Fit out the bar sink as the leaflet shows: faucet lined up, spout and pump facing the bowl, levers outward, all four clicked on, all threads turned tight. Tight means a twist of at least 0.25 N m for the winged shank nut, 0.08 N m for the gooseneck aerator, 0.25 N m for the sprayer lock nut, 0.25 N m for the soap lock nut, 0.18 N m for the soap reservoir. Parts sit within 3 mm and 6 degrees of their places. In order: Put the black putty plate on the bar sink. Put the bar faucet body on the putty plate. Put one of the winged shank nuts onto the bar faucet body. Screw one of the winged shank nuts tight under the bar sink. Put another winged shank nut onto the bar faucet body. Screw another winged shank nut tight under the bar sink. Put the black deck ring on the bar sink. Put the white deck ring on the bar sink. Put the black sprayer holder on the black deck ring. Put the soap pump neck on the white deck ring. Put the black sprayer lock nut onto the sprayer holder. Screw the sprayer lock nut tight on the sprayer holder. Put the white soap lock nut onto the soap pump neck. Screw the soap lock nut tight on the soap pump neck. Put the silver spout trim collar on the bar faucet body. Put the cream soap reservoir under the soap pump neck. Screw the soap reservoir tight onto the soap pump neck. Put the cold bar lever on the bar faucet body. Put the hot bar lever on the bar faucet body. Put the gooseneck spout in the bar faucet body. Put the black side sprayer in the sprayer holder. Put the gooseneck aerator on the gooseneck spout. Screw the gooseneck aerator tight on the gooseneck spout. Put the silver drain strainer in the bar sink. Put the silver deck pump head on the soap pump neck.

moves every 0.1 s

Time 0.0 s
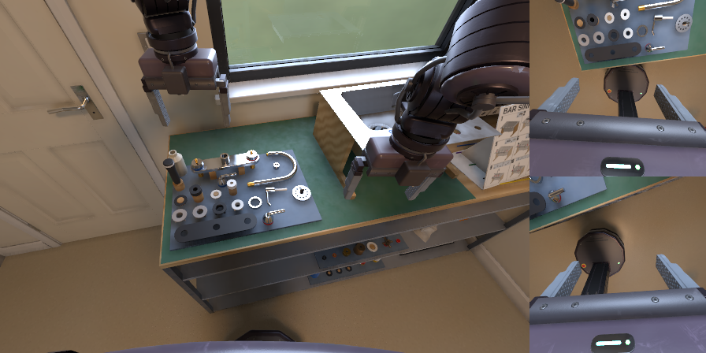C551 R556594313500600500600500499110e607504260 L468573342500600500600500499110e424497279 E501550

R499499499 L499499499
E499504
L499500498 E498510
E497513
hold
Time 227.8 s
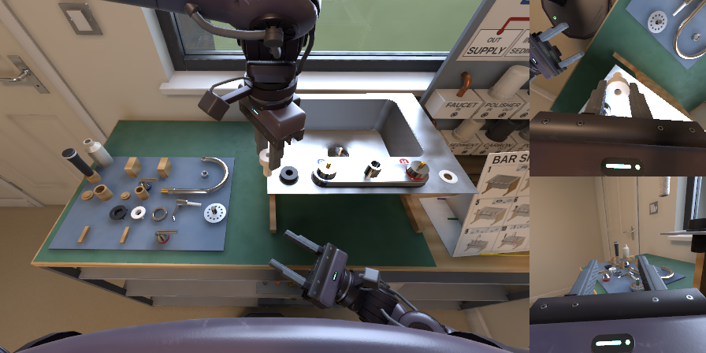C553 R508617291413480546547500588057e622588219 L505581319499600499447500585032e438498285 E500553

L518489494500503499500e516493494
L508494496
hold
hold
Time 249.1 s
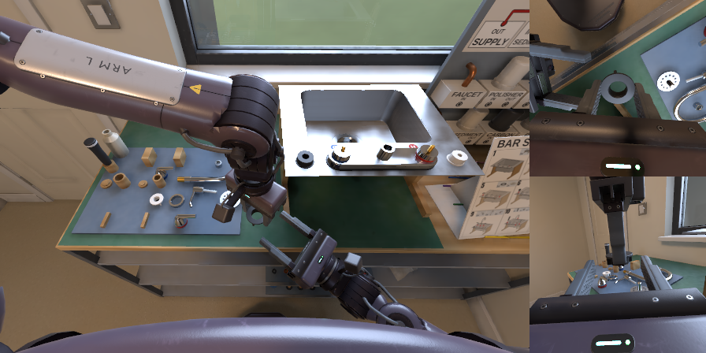C553 R505617302421480558559500581065e615598218 L498618309501600501420500560046e428523302 E500553

Le502496499
hold
hold
hold
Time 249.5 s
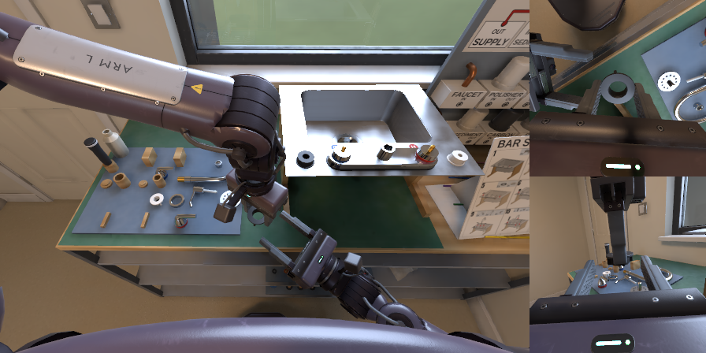C553 R505617302421481558559500581065e615598218 L498618309501600501420500560046e429522301 E500553

L500499499
R498499500
R495499502
R491500506500501499500
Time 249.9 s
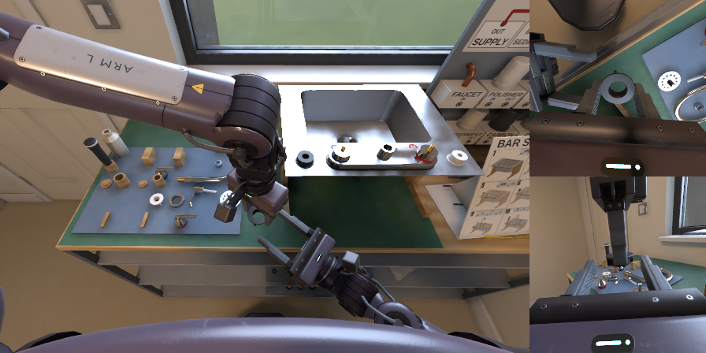C553 R504617303421481558559500580065e614599218 L498618309501600501420500560046e429522301 E500553

R487500509
R485499511
R485499511
R487499509
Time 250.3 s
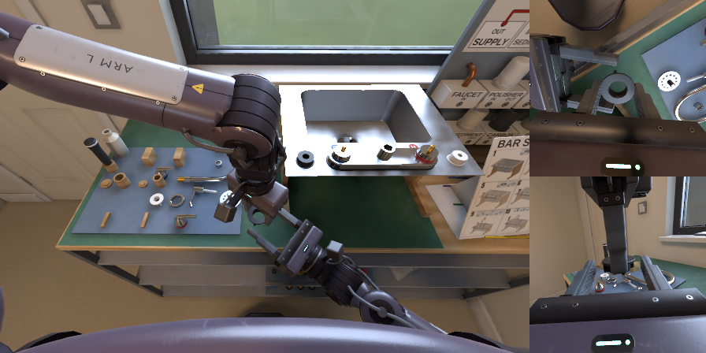C553 R498617308421481559560500580065e609605220 L498618309501600501420500560046e429522301 E500553

R490499507
R493499503
R497500500
R499500499
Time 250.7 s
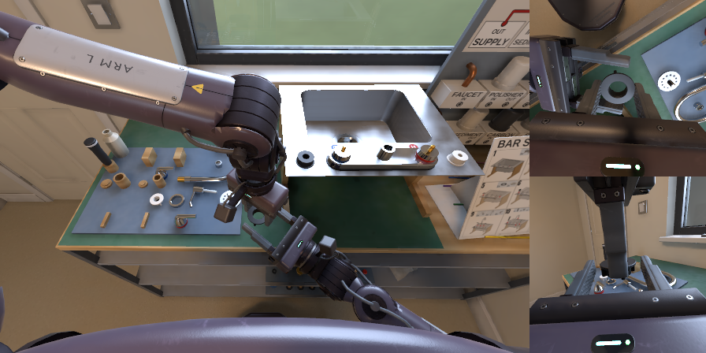C553 R495617310421481559560500580065e607608222 L498618309501600501420500560046e429522301 E500553

R499499499500500500460
R499499499500500500460
R500500499500500500460
R500500499
R499499499500500500460
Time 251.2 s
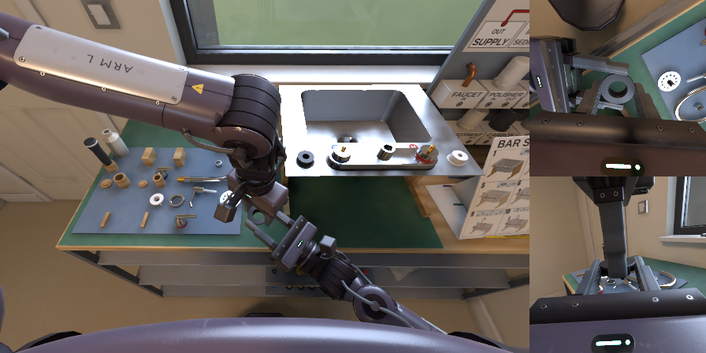C553 R496617310421481559560500580046e607608222 L498618309501600501420500560046e429522301 E500553

R499499499500500500490
R499499499500500500490
R499499499501500500490
hold
R499499498500500500500
hold
hold
R499500499
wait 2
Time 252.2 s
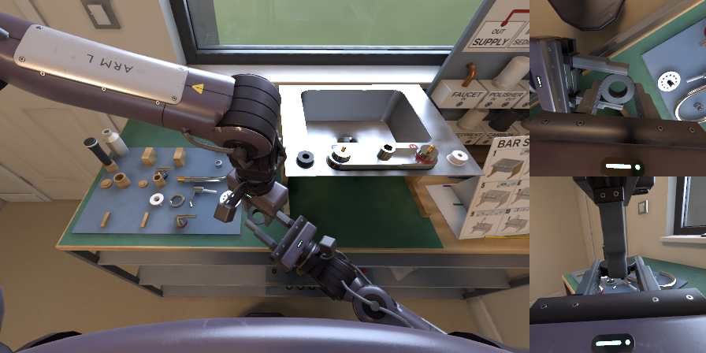C553 R495617310421481559560500580046e607608222 L498618309501600501420500560046e429522301 E500553

hold
L499499499500500499517
hold
hold
L500500499
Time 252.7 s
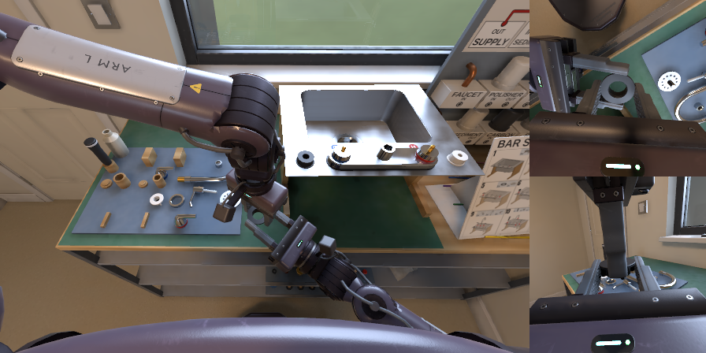C553 R495617310421481559560500580046e607608222 L498618309501600501420501560049e428522301 E500553

hold
R500499499
L499496499
L499490499
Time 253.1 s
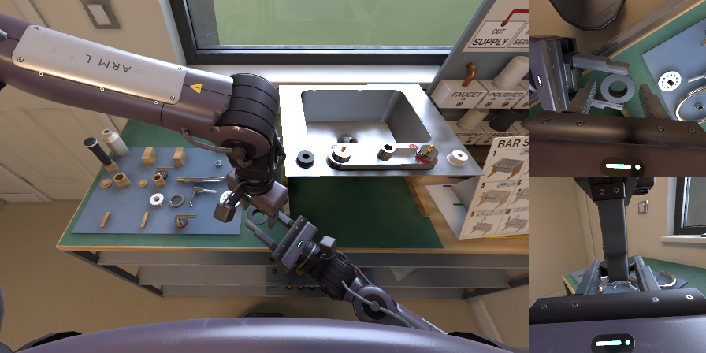C553 R495617310421481559560500580046e607608222 L498617309501600501420501560063e428522301 E500553

L499483499
L499477498
L499476498e499485491
L499480499e501481489
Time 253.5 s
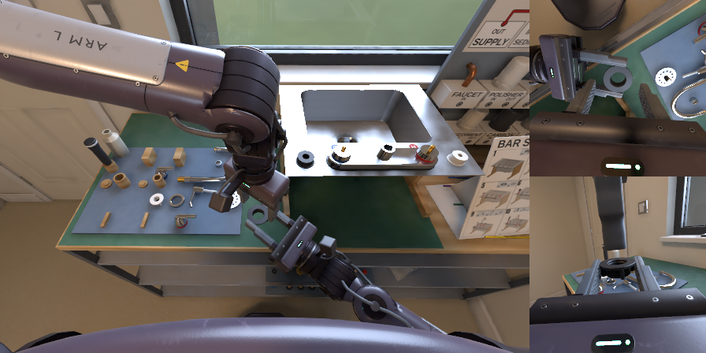C553 R496617310421481559560500580046e607608222 L498610309502600501420501560063e427517298 E500553

L500487499e502485491
hold
hold
hold
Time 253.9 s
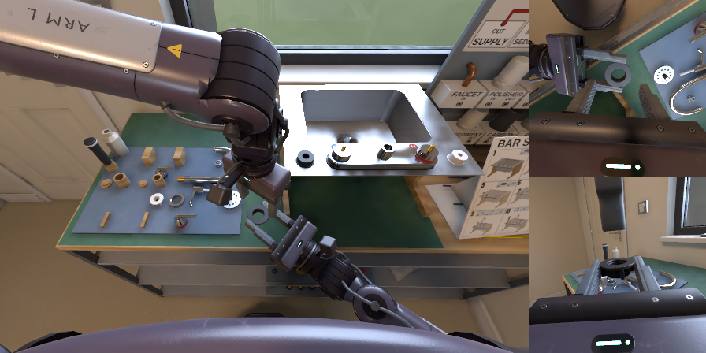C553 R495617310421481559560500580046e607608222 L498605309501600501420501560063e427513296 E500553

hold
hold
L498500499
hold
hold
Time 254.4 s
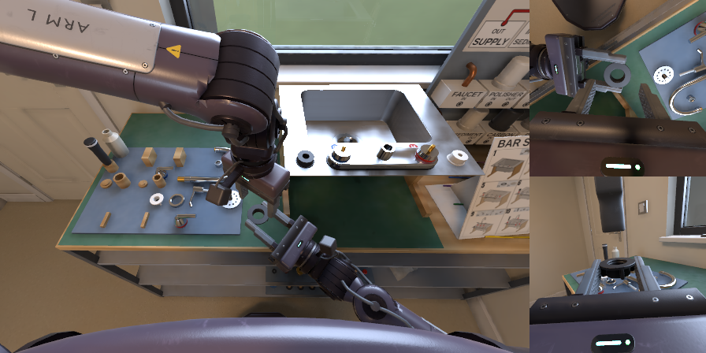C553 R496617310421481559560500580046e607608222 L498605309501600501420501560063e427513296 E500553

hold
R504500501500503500500 L500499500500497500491
R510501504500507500500 L501498501500493501500
R515501507500510500500 L503498502499489501500
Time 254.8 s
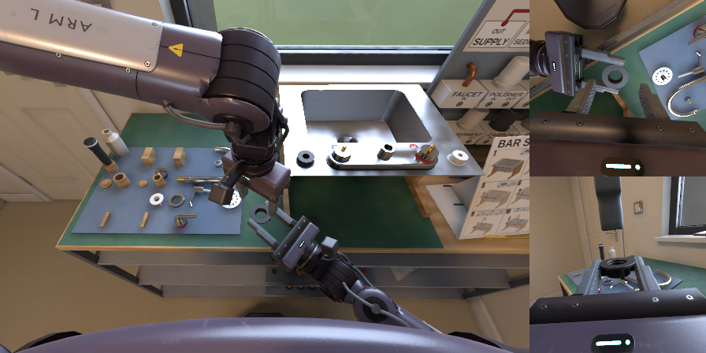C553 R498617311424481563564500577046e607608220 L498605309501600501417500555063e428513296 E500553

R520500509500514500500 L505497504499486500500
R524501511501516500500 L505497506499483500500
R525502512500517500500 L505497506499482501500
R526502512500518500500 L506497506499482501500e511493499
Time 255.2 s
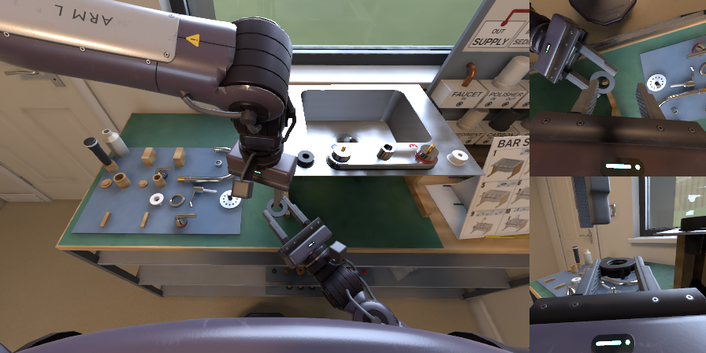C553 R507618316438481576578500563046e604608213 L500604312500600499407501536054e431514298 E500553

R527501512500518500500 L506497506499482500500e510491497
R527502511500518500500 L505496506499482500500e508498500
R527502511500518500500 L505497506498482500500e506503503
R525501510500517500500 L506497506498482500500
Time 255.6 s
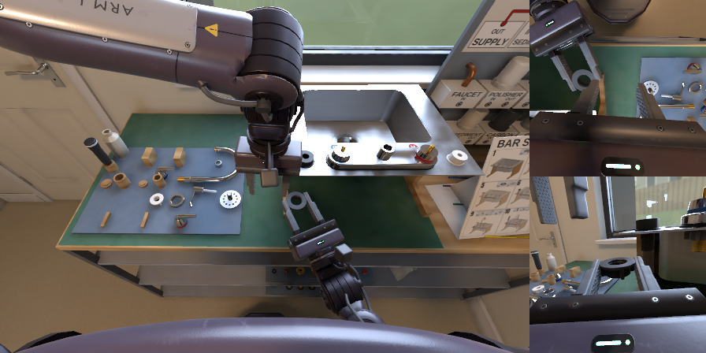C553 R520619322464481591593500536046e597610207 L504603315500600496400500505054e434513298 E500553

R522501508500515500500 L506497506499482500500
R517501506500512500500 L506497506499482500500e507497499
R512501504500508500500 L506497505499482500500e508495497
R506500501500504500500 L506496506499482500500e505500500
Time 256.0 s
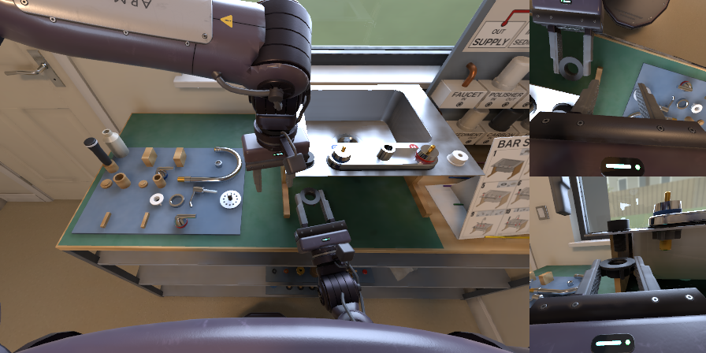C553 R529620325481481596598500519046e590613203 L507602318501600494403500477054e437512297 E500553

L506496506499482499500e504504503
L506497506499482499500
L506497506499482499500
L506497506499482499500
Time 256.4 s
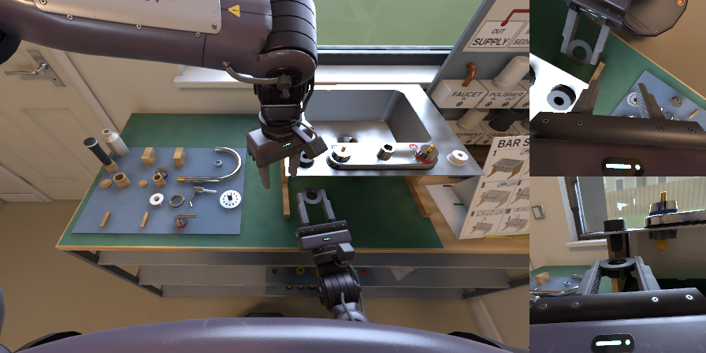C553 R529620326483481597598500518046e590613203 L510601322504600493413500451054e439514299 E500553

L506497506499482499500e505500501
L506497506499482499500e506496498
L507497506499482499500e505500500
L506499506499482499500e504505503
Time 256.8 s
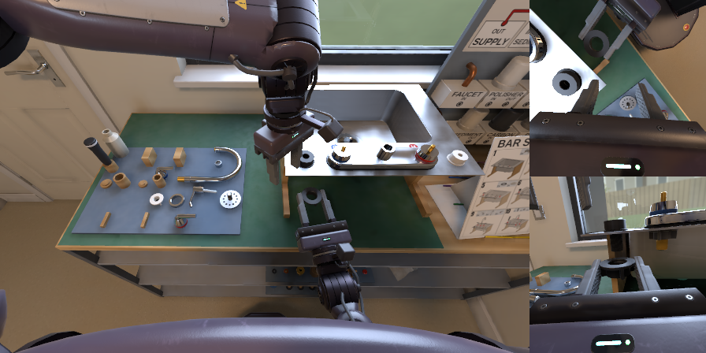C553 R529620326482481597598500518046e590613203 L513599325507599493430500428054e440514299 E500553

L506499507499482499500
L506499507499482499500
L506499507499482498500
L507500507500482498500
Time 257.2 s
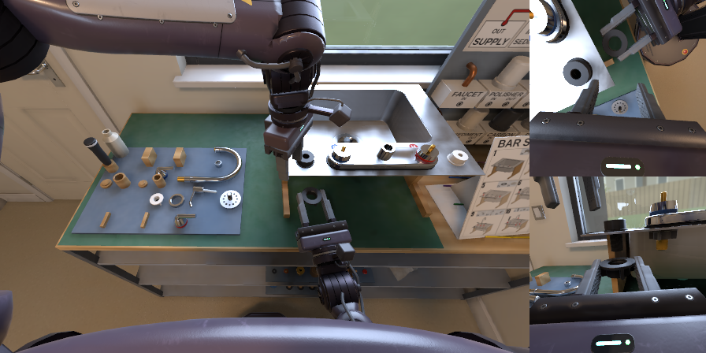C553 R529620325482481597598500518046e590613203 L516599328511599494453500412054e441517301 E500553

L506500507500482499500
L507499506500482499500
L507499507500482498500
L506500507500482498500
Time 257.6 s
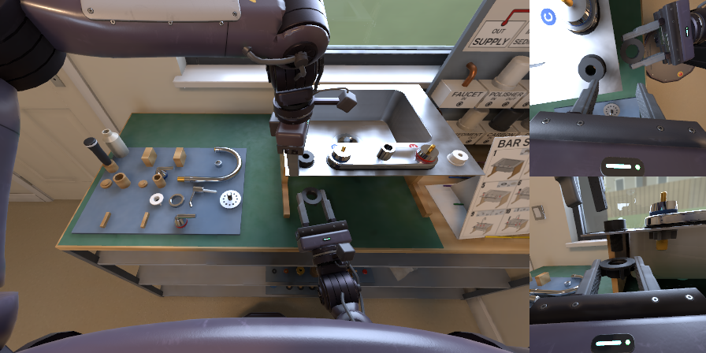C553 R529620325482481597598500518046e590613203 L520599332515599497480500402054e442520302 E500553

L506499507500482498500
L506499507500482498500
L506499507500482499500e505503502
L506499507500482499500e506502501
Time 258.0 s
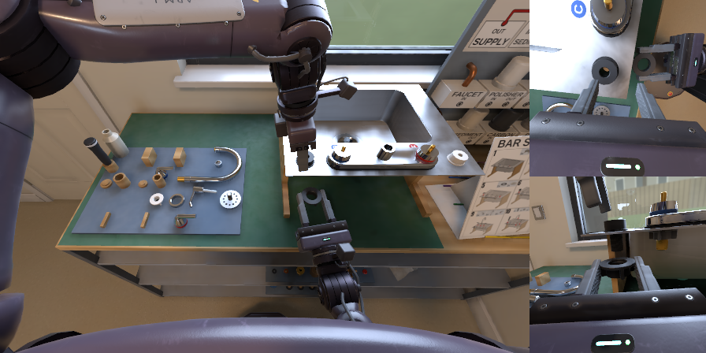C553 R529620325482481597598500518046e590613203 L523600336517599501508500400054e444522304 E500553

L506499507501482498500e504498499
L506499508501482498500e506496498
L506499508500482498500e507499500
L505503506500484498500
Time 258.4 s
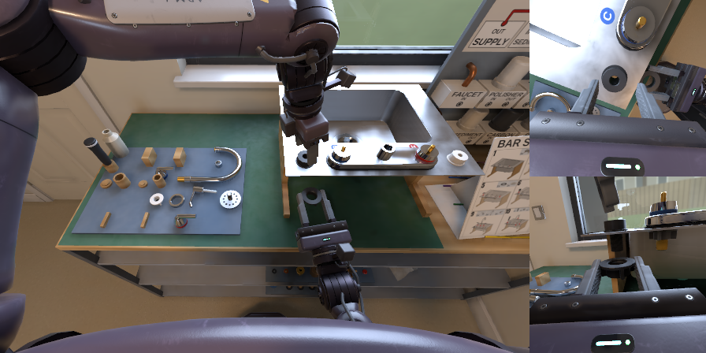C553 R529620325482481597598500518046e590613203 L526600340518598507536500407054e446522303 E500553

L504506505501487499500
L502510503501490500500
L501513501500494500500
L500513500
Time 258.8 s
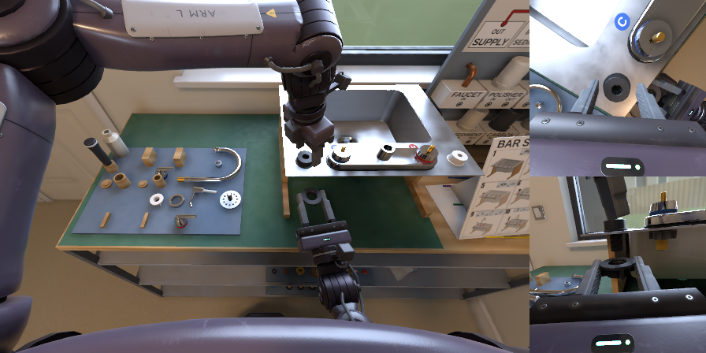C553 R529620325482481597598500518046e590613203 L527604342518598510550500413054e448525305 E500553

L499510499
hold
L498501499
L499499499
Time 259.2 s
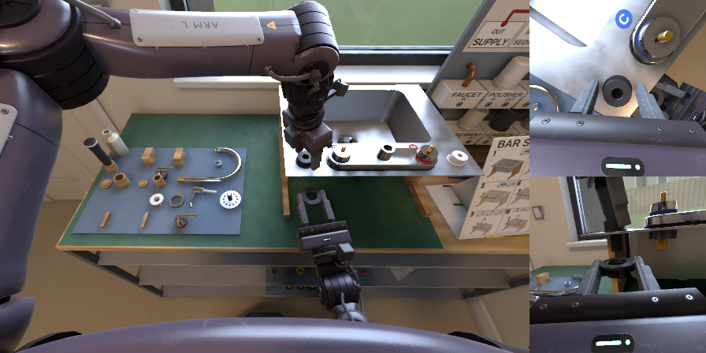C553 R529620325482481597598500518046e590613203 L527607342518598510550500413054e448527305 E500553

L499499499501500499460
L499499499501500499460
L499499499500500500460
hold
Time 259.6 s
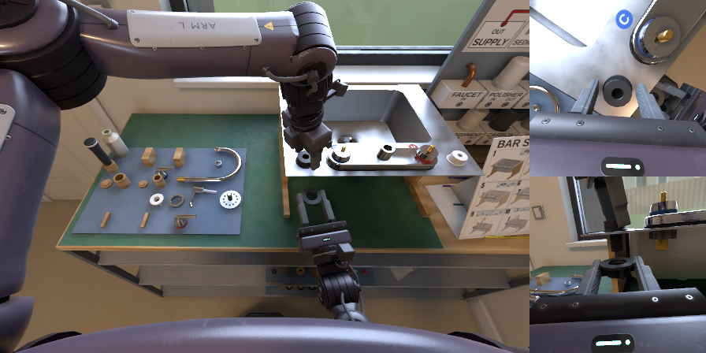C553 R529620325482481597598500518046e590613203 L527607342518598510550500413053e447527305 E500553

hold
L499500498500500500461
hold
hold
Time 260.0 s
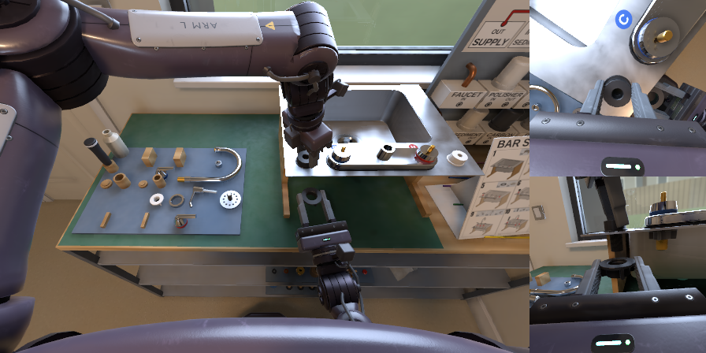C553 R529620325482481597598500518046e590613203 L528607342518598510550500413039e447527305 E500553

L499500500
hold
L498500500
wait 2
R498500503500502499500
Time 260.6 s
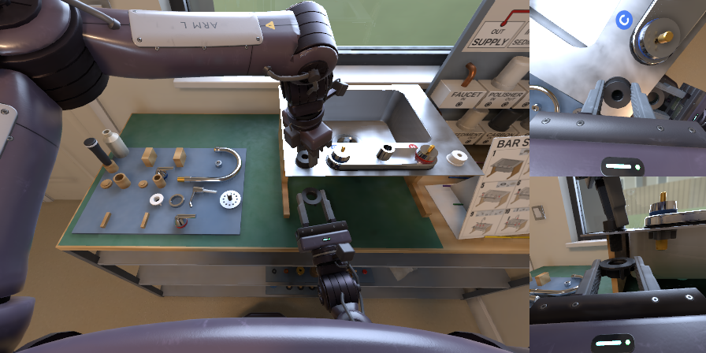C553 R529620326482481597598500518046e590613203 L527607342518598510550500413037e447527305 E500553

R496500508500504499500
R494500514501505500500
R494502518501507500500
R494501520500509500500
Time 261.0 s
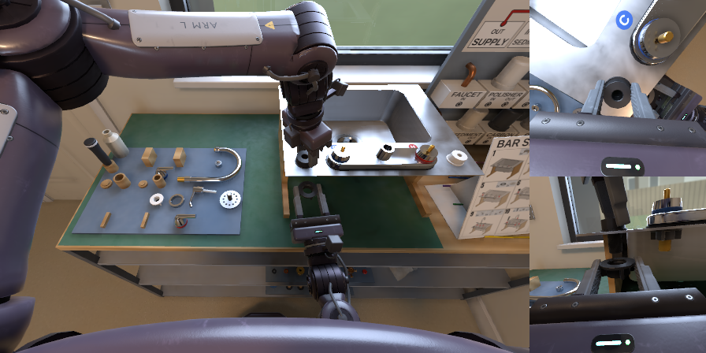C553 R527621332490480598600499510046e581618206 L527607342518598510550500413037e447527306 E500553

R494501521500509500500
R496499521500509500500
R497498519500508500500
R498497514499506500500
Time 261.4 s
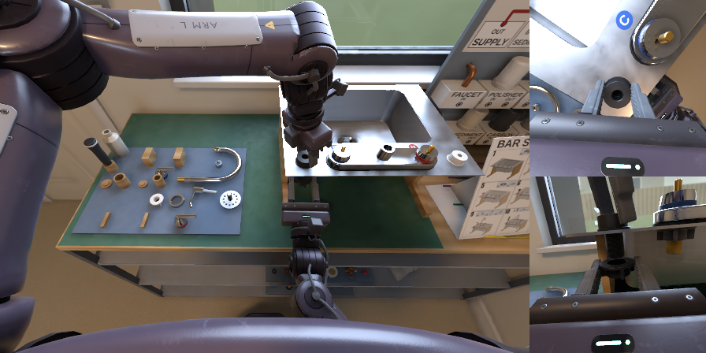C553 R526621341504480598600500496046e568624213 L528607342518598510550499413037e448527305 E500553

R499495509499504500500
R500494504500503500500
R500494501
R499494500
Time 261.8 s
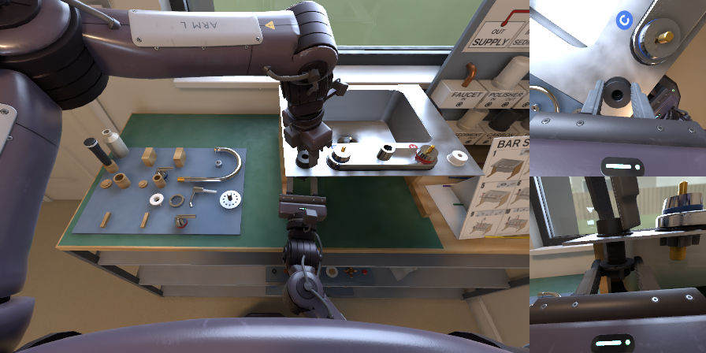C553 R526619344508481598600500491046e564625215 L528607342518598510550499413037e448527305 E500553

R499495499
hold
hold
hold
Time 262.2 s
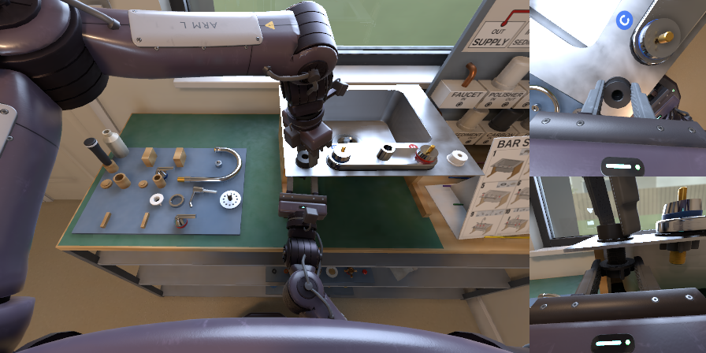C553 R526618344508481598600500492046e564625215 L528607342518598510550499413037e447527305 E500553

R499495500
R499491500500499500500
R498493499500493500500
R498496499501487500500
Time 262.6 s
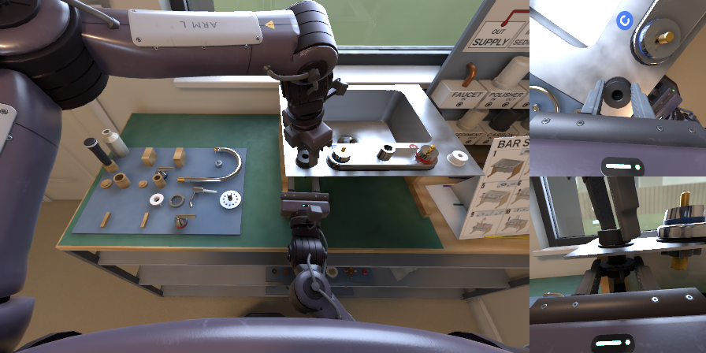C553 R526616344501481598600499499046e568625215 L528607342518598510550499414037e448527305 E500553

R497497499501485500500
R497497498501484500500
R497497498501484500500
R497497498501484500500
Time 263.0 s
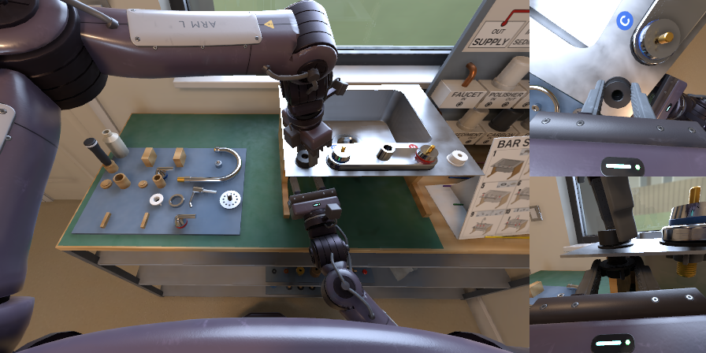C553 R525616344477481596597499523046e583621216 L527607342518598510550500414037e447527305 E500553

R497497498500484500500e534489512
R497497498500485500500
R497497498501485501500
R498498498501485501500
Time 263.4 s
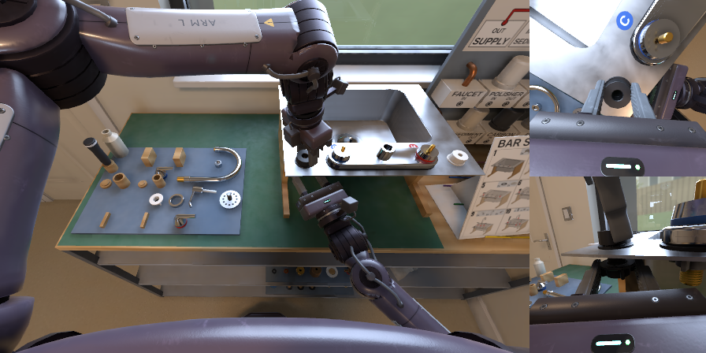C553 R524615344458481589590500543046e597615221 L527606342518598510550499414037e447526305 E500553

R498499498501491500500 L498502499
R499501499
R499502499
R499503498
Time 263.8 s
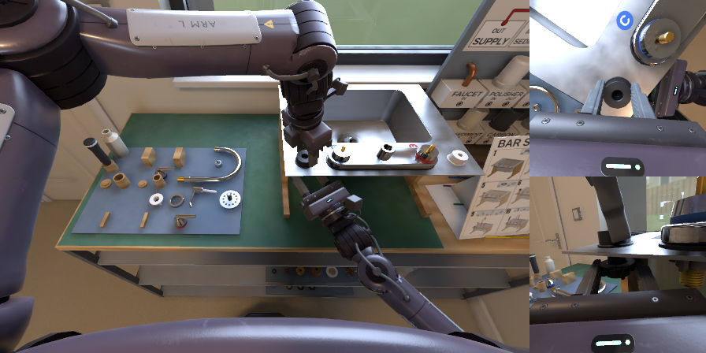C553 R524616344451480585587500550046e600614223 L527607342518598510550500414037e447527305 E500553

hold
hold
R499501499
R499499499499499499510
R499499499500500499508
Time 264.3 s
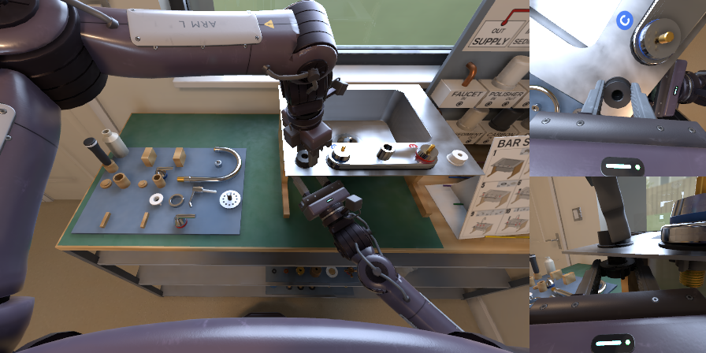C553 R524616344451481585586500550046e600613223 L527607342518598510550499414037e447527305 E500553

R499499499500500500500
hold
hold
hold
